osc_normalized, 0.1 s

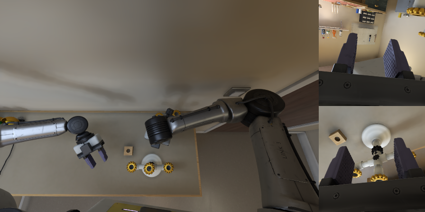R 285 19 252, -1 0 -100, -16 -99 0, 62. L 161 259 235, -73 -54 -43, 60 -80 0, 43. Base. Head 7 69. Camera 216 7 821, 36 5 -93, 13 -99 0

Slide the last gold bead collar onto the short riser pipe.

[0.004, 0.003, -0.001, 0.000, 0.000, 0.000, -0.33, 0.000, 0.000, 0.000, 0.000, 0.000, 0.000, 0.09, 0.000, 0.000, 0.000, 0.000, 0.000]
